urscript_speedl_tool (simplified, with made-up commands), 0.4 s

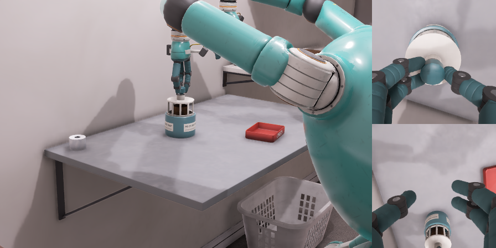R 137 252 1697, -1 100 0, 77 1 -63, 43, tips 0 -31 145, 12 29 146, -12 29 146. L -12 328 1515, 0 100 1, -29 1 -96, 19, tips 0 18 144, 12 -18 146, -12 -16 146. Base. Camera 1206, 0 28 96, 100 -2 0

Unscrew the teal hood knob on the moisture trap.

right: speedl(in_tool([0.000, 0.000, 0.000, 0.00, 0.00, 0.00]), a=5)
right: rq_move(167)
right: set_thumb([0.000, 0.000, 0.000])
right: set_index([0.000, 0.000, 0.000])
right: set_middle([0.000, 0.000, 0.000])
left: speedl(in_tool([0.000, 0.000, -0.005, 0.00, 0.00, 0.00]), a=5)
left: rq_move(215)
left: set_thumb([0.000, 0.062, 0.028])
left: set_index([0.000, -0.049, 0.018])
left: set_middle([0.000, -0.048, 0.019])
set_base([0.000, 0.000, 0.000])
